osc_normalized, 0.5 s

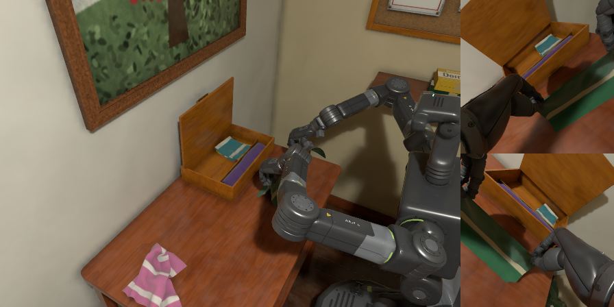R 521 -228 101, 2 4 -100, 99 10 2, 0, tips 14 38 125, 19 51 126, 5 52 125, -13 47 122, -27 49 109. L 542 -20 102, 0 -10 -100, -97 24 -2, 0, tips 15 -39 126, 21 -52 126, 4 -52 126, -13 -47 121, -28 -49 110. Camera 237 894 982, 37 -69 -62, -88 -47 0

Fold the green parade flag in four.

[0.204, 0.056, 0.178, 0.010, -0.043, 0.054, 1.00, 0.000, 0.000, 0.000, 0.000, 0.000, 0.000, 0.000, 0.000, 0.000, 0.000, 0.000, 0.000, 0.000, 0.000, 0.000, 0.147, 0.056, 0.180, -0.039, -0.040, 0.049, 1.00, 0.000, 0.000, 0.000, 0.000, 0.000, 0.000, 0.000, 0.000, 0.000, 0.000, 0.000, 0.000, 0.000, 0.000, 0.000]
